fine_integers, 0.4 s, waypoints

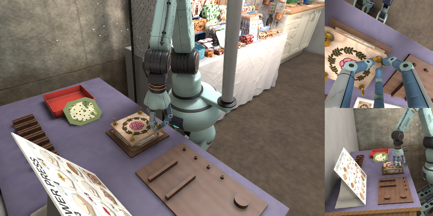R 272 159 67, 1 0 -100, 6 100 0, 20, tips 0 -18 147, 16 9 147, -16 9 146. Base. Camera 690 650 560, -56 -62 -54, -75 66 1
27242,15877,6663,1007,31347,-49,2007,0,-1752,14673,1589,945,14680,-1562,915,14639,0,0,0

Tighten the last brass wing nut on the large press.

27318,15538,6646,6882,30566,54,1781,0,-1755,14575,1204,932,14482,-1534,854,14660,3,-4,-1
